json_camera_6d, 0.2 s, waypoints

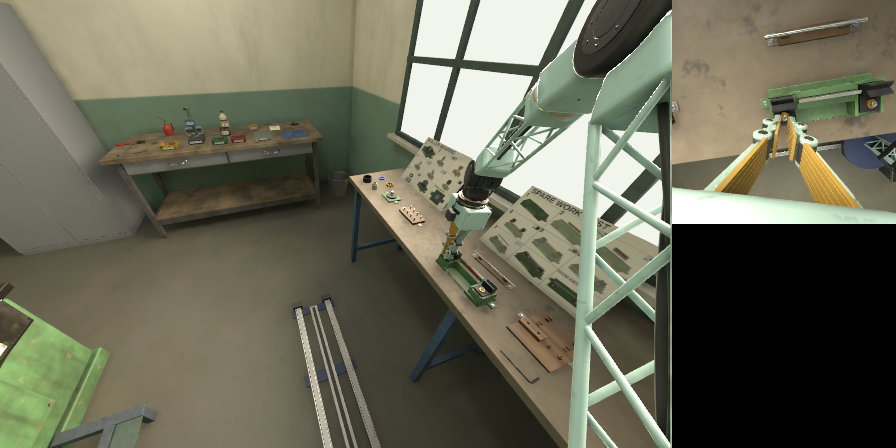R 449 113 897, 0 78 63, 2 63 -78, 13. Base. Camera 728, 0 -78 -63
{"arm": {"position": [0.449, 0.113, 0.897], "rotation": [1.000, -0.015, 0.019, 0.025, 0.630, -0.776], "gripper": 0.013}, "base": [0.000, 0.000, 0.000]}

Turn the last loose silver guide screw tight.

{"arm": {"position": [0.450, 0.116, 0.893], "rotation": [0.931, -0.229, 0.284, 0.365, 0.587, -0.723], "gripper": 0.013}, "base": [0.000, 0.000, 0.000]}
